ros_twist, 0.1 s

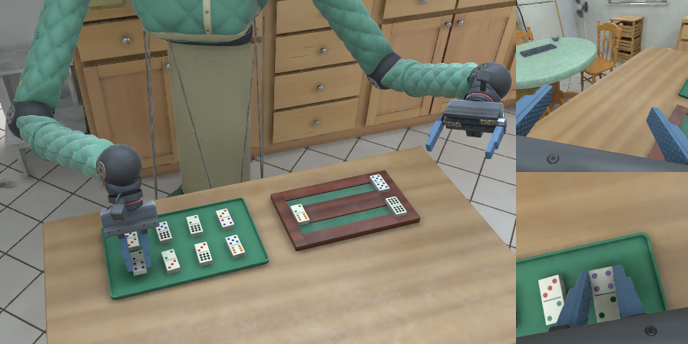R 805 -19 899, 48 18 -86, 37 -93 1, 27. L 622 628 1101, 86 -44 -24, -50 -82 -29, 110. Camera 1547 276 1809, -76 -5 -65, -7 100 1

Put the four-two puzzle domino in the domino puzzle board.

right_twist: {linear: {x: -0.108, y: 0.143, z: 0.114}, angular: {x: -0.01, y: 0.05, z: 0.42}}
right_gripper: {position: 0.019}
left_twist: {linear: {x: 0.000, y: 0.000, z: 0.000}, angular: {x: 0.00, y: 0.00, z: 0.00}}
left_gripper: {position: 0.110}
